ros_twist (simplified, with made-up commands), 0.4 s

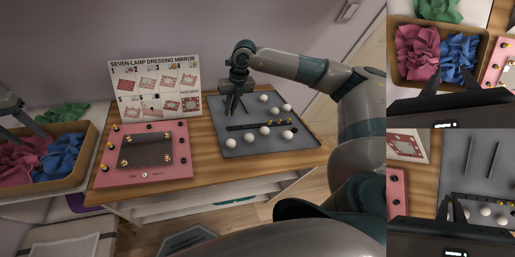R 545 -343 107, 0 0 -100, -20 -98 0, 14. L 611 412 156, 0 0 -100, 12 -99 0, 60. Base. Head -19 49. Camera 129 -25 573, 62 -21 -76, -33 -95 0

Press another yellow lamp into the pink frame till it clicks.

right_twist: {linear: {x: 0.069, y: 0.234, z: 0.000}, angular: {x: 0.00, y: 0.00, z: 0.00}}
right_gripper: {position: 0.000}
left_twist: {linear: {x: 0.000, y: 0.001, z: 0.000}, angular: {x: 0.00, y: 0.00, z: 0.00}}
left_gripper: {position: 0.060}
cmd_vel: {linear: {x: 0.000, y: 0.000}, angular: {z: 0.000}}
head: {pan: 0.00, tilt: 0.00}
